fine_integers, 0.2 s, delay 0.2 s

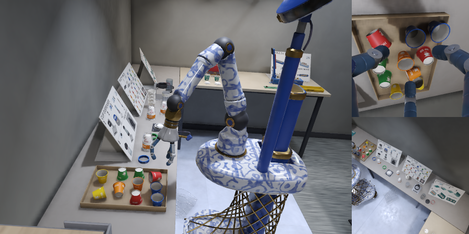R 389 173 176, 14 23 -96, 46 85 27, 65, tips 0 -40 147, 35 21 147, -35 20 147. Base. Camera 358 1110 877, -1 -89 -46, -100 -3 7
38911,17316,17625,7426,29476,3986,6514,0,-4009,14696,3537,2063,14654,-3532,2017,14666,0,0,0

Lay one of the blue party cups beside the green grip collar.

39512,17267,12744,7589,29424,4019,6491,0,-3996,14648,3483,2041,14608,-3490,1990,14619,-9,4,0
